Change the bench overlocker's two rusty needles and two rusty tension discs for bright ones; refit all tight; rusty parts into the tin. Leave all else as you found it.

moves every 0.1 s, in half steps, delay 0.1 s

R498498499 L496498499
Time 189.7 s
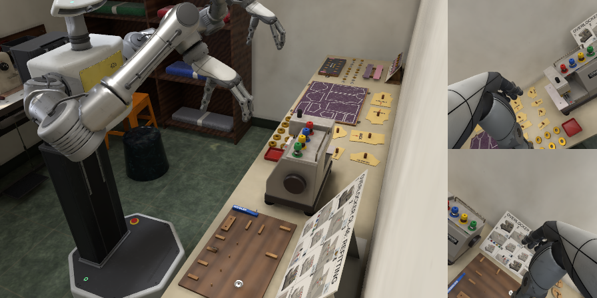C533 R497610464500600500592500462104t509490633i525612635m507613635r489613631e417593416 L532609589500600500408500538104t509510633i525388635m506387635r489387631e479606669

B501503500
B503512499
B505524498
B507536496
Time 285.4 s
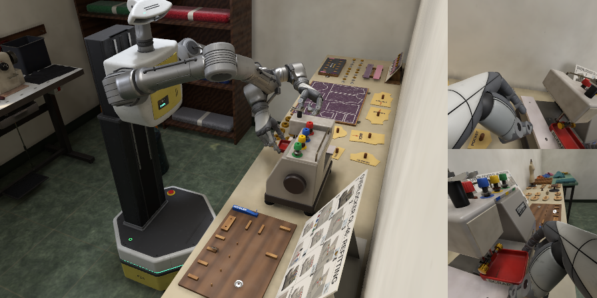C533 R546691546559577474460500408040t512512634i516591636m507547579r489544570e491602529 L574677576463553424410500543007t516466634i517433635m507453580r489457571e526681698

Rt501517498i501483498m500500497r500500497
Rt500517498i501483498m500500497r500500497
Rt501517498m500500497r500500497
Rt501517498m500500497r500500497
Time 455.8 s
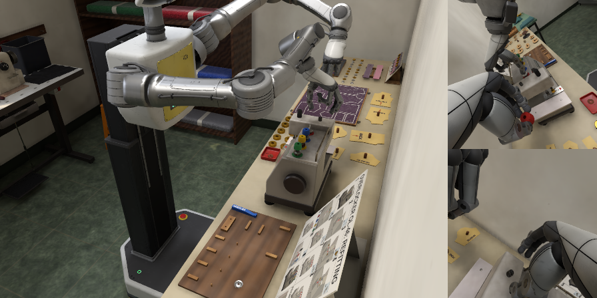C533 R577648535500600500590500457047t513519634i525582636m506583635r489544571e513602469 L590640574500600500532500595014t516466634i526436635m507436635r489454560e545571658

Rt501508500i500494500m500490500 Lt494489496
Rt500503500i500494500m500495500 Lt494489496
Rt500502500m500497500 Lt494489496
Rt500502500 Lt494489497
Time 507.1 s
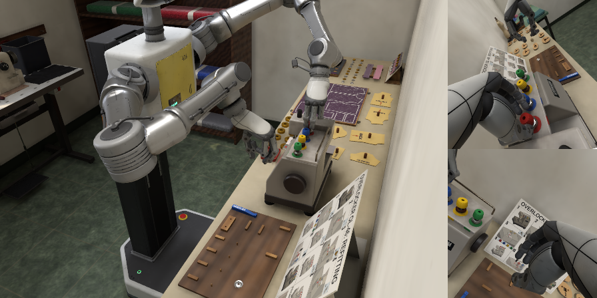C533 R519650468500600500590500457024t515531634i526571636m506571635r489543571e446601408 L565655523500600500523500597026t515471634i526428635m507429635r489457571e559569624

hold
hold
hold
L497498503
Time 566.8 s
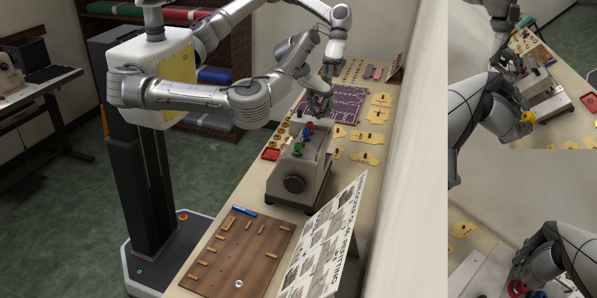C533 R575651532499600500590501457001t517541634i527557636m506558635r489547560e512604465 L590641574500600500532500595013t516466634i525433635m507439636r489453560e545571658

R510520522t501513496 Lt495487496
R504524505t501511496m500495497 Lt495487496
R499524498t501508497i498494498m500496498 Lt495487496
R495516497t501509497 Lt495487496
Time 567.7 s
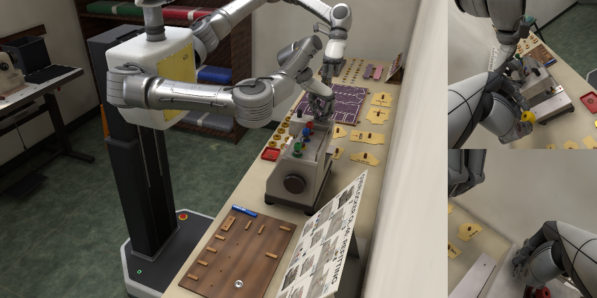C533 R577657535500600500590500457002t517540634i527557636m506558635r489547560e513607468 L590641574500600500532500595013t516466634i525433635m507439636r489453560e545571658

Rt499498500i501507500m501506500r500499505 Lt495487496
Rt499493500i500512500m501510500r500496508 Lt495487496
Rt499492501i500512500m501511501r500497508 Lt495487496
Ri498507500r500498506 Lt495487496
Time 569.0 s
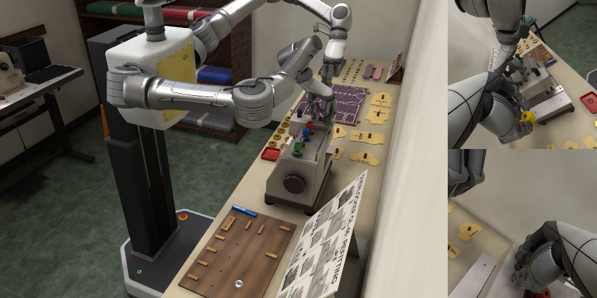C533 R577657535500600500590500457022t515532634i525569636m507570635r489543571e513607468 L590641574500600500532500595013t516466634i525433635m507439636r489453560e545571658

R495464497t499494500i500507500m500506501 Lt495487496
R485462481 Lt495487496
R474470464m500503500e483494461 Lt495487496
R462482444e477502446 Lt495487496i500506498
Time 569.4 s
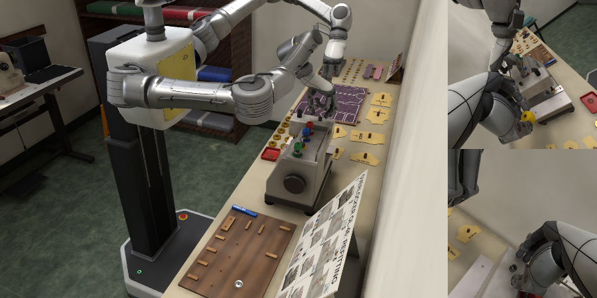C533 R575651532500600500590500457034t515526634i525576636m507575636r489543571e511604464 L590641574500600500532500595013t516466634i525433635m507439636r489453560e545571658

R454494430e466504430 Lt495487496
R450500424e462506428 Lt495487496
R451498426e458504429 Lt495487496
R449500427e454508430 Lt495487496
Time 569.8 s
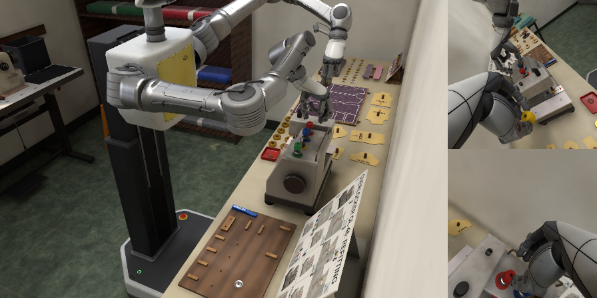C533 R566649518501600500590500457034t514526634i525576636m507576636r489543571e503604448 L590641574500600500532500595013t516466634i526434635m507439636r489453560e545571658

R451500428 Lt495487496
R459506441 Lt495487496
R469510455 Lt495487496
R483506476 Lt495487496
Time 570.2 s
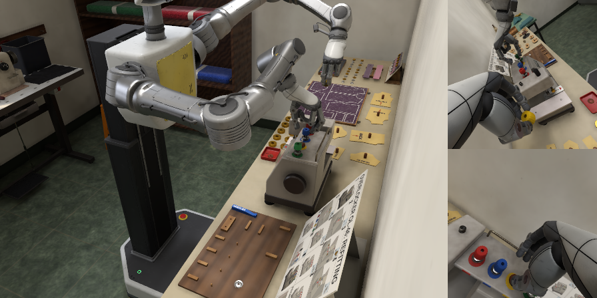C533 R557650504501600500590500457034t514526634i525576636m507576636r489543571e494605436 L590641574500600500532500595013t516466634i526434635m507439636r489453560e545571658

Lt495487496i498506498
Lt495487496
Lt495487496
R496500499 Lt495487497
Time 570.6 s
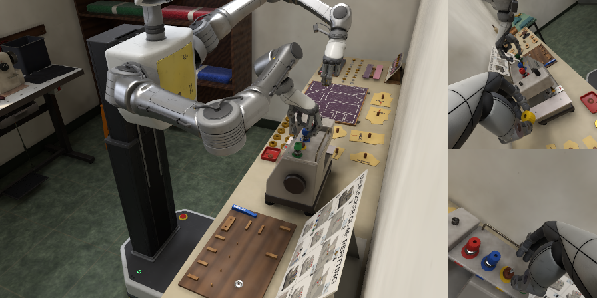C533 R556651502500600500590500457034t514526634i525576636m507576636r489543571e493605435 L590641574500600500532500595013t516466634i526433635m507439636r489453560e545571658

R495514497 Lt495487497
R498532499 Lt495487496
R498540499 Lt495487496
R498540501 Lt495487496m500506497
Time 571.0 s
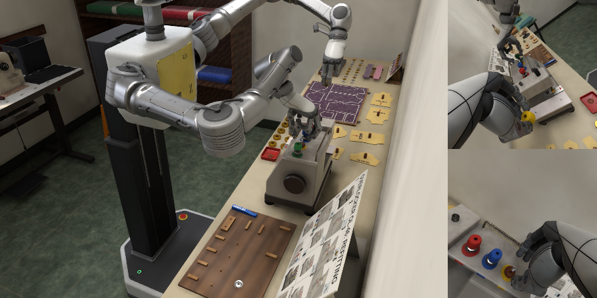C533 R555656502500600500590500457034t514526634i525576636m507576636r489543571e493609435 L590641574500600500532500595013t516466634i525433635m507439636r489453560e545571658

R498534501 Lt495487496
R496526499 Lt495487496
Lt495487496m500505497
R498502499 Lt495487496
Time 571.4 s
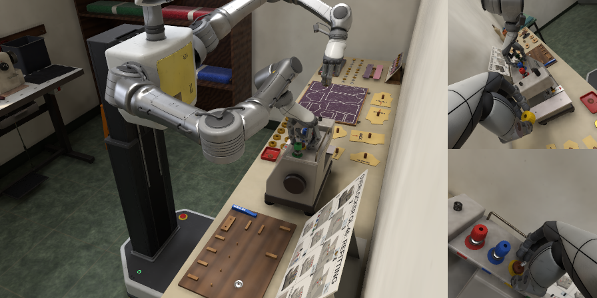C533 R555662502500600500590500457034t514526634i525576636m507576636r489543571e493612435 L590641574500600500532500595013t516466634i525433635m507439636r489453560e545571658

R498502499 Lt495487496
R498502499500498500500 Lt495487496
Lt495487496
Ri501500500 Lt495487496
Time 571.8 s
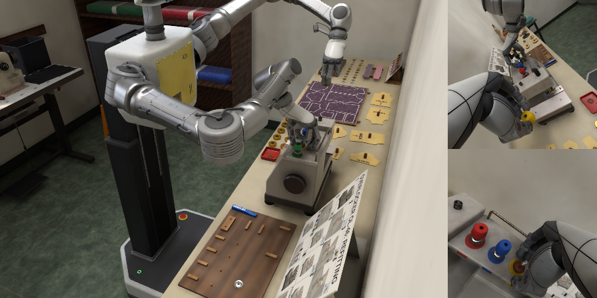C533 R555662502500600500591500457034t514526634i525576636m507576636r489543571e492612435 L590641574500600500532500595013t516466634i525433635m507439635r489453560e545571658

Rt500502500i501497500m500498500 Lt495487496
Rt501506500i500494500m500494500 Lt495487496
Ri500494500 Lt495487496
Rt501506500i500493500m500494500 Lt495487496
Rt501505500i500493500m500494500 Lt495487496m499505498
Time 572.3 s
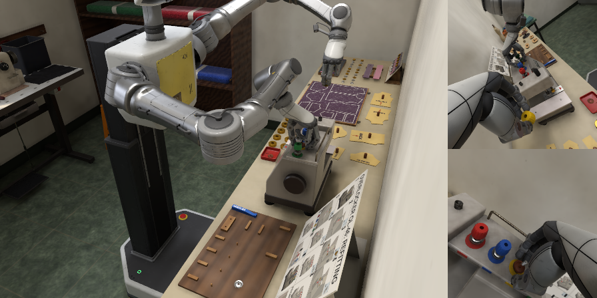C533 R555662502500600500591500458026t515529635i526571636m507570636r489543571e492612435 L590641574500600500532500595013t516466634i525433635m507439635r489453560e545571658

R498502499t501506500i500493500m500494500 Lt495487496
Rt501506500i500493500m500494500 Lt495487496
Rt500502499i499496499m500498499 Lt495487496
Rt501507498i499496498m499497498 Lt495487496
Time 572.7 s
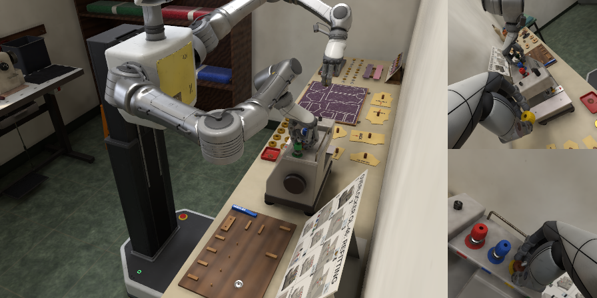C533 R556662502500600500591500457018t515532635i526566637m507566636r489543571e492612435 L590641574500600500532500595013t516466634i525433635m507439635r489453560e545571658

Rt501511496i499494497m499496497r500500497 Lt495487496
Rt501513496i499493497m499495497 Lt495487496
Rt501512497m500495498r500500497 Lt495487496
Rt501511497r500500497 Lt495487496
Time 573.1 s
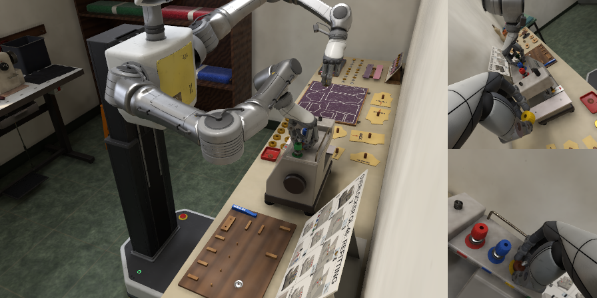C533 R556662502500600500591500458016t516533634i526566636m506565635r489543568e492612435 L590641574500600500532500595013t516466634i525433635m507439635r489453560e545571658

Rt501511497r500500497 Lt495487496
Rt500511497r500500497 Lt495487496
R496500499t500511497r500501497 Lt495487496
R496486499t500511497r500501497 Lt495487496
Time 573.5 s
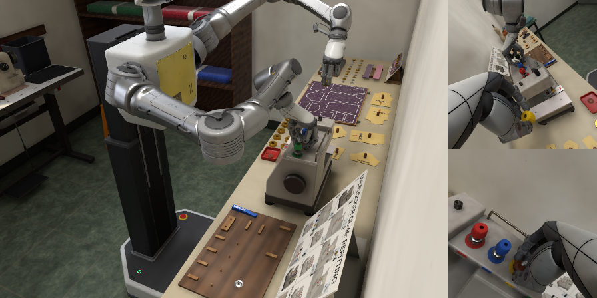C533 R556662502500600500591500458016t516534634i526566635m507565635r489543565e492612435 L590641574500600500532500595013t516466634i525433635m507439635r489453560e545571658

R496470499t500511497r500501497e502492501 Lt495487496
R496458501t500511497i498492498r500501498 Lt495487496e504502493
R494454502t500507498i498494498m500498499 Lt495487496
R483456515t500508498r500502499 L498494499500500500500t495487496
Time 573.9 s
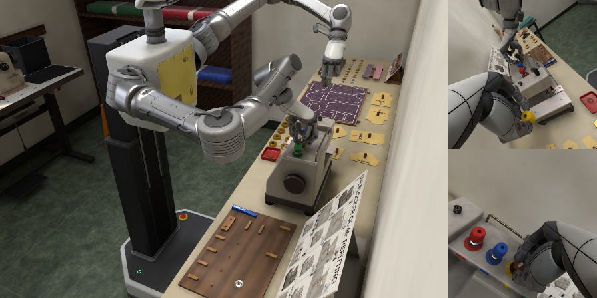C533 R555656502500600500591500458015t516534634i526566636m507564635r489545562e493607435 L590640574500600500532500595013t516466634i525433635m507439635r489453560e545571658

R467470532t500507498e515492517 Lt495487496
R449480555t500508498e524482529 L498498499t495487496
R431496573t500508498i499494499e533454545 Lt495487496
R421504582t500509498e536428556 Lt495487496
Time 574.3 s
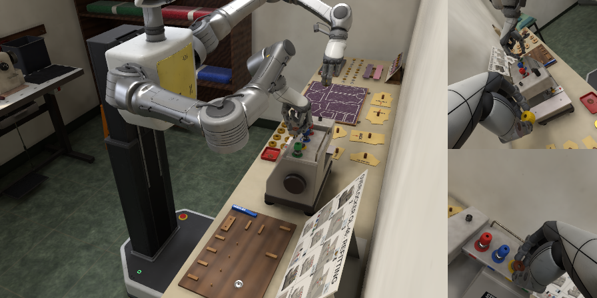C533 R547651511500600500591500458016t516533634i525566635m507564635r489546561e497601441 L590641574500600500532500595013t516466634i525433635m507439635r489453560e545571658

R421508584t500510497i499493498e538418572 Lt495487496
R433518589t500511497m500497499e545438589 Lt495487496
R451532594t500511497i499492498e550468600 Lt495487496
R480548595t499511497e549492605 Lt495487496
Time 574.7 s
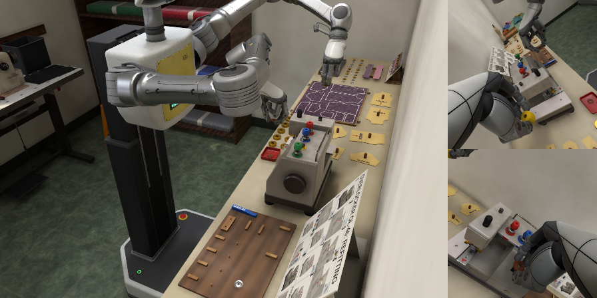C533 R533654530501600500591499458016t516534634i526566636m507564635r489546561e507588459 L590640574500600500532500595013t516466634i525433635m507439635r489453560e545571658

R506560592t499511497e544516602 Lt495487496
R520564588t499511497e538540595 Lt495487496
R524566587t499511497 Lt495487496
R525566584t499511497 Lt495487496
